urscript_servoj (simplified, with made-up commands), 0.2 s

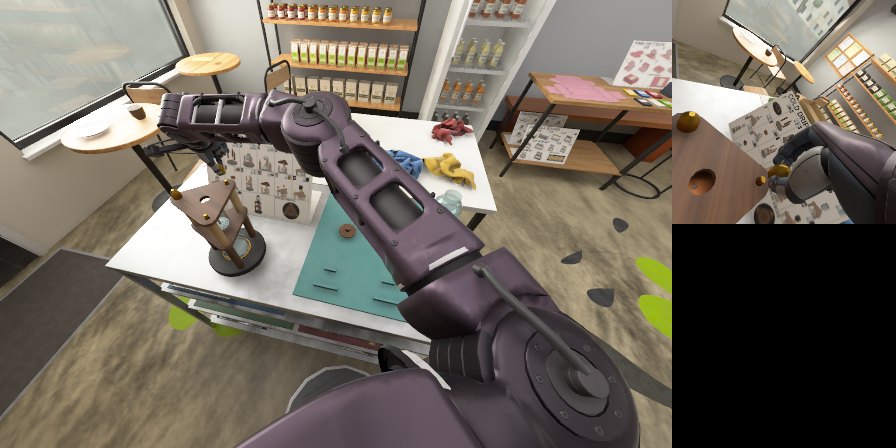R joints 99 3 -107 52 73 -64 61, 678 16 1141, 2 -5 -100, 100 -9 2, 13, tips 13 26 104, 20 50 105, 5 54 105, -8 36 47, -18 35 43. Torso joints 791. Base. Head -28 52. Camera 119 -36 1506, 55 -29 -78, -46 -89 0
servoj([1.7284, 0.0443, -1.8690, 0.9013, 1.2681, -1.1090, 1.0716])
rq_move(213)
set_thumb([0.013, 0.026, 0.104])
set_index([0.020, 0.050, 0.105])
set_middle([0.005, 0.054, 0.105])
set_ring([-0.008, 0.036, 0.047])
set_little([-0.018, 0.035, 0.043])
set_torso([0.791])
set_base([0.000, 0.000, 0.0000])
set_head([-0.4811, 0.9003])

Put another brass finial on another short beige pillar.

servoj([1.7027, 0.0370, -1.8802, 0.9153, 1.2177, -1.1062, 1.1125])
rq_move(255)
set_thumb([0.013, 0.038, 0.100])
set_index([0.019, 0.047, 0.103])
set_middle([0.005, 0.045, 0.102])
set_torso([0.792])
set_base([0.000, 0.000, -0.0006])
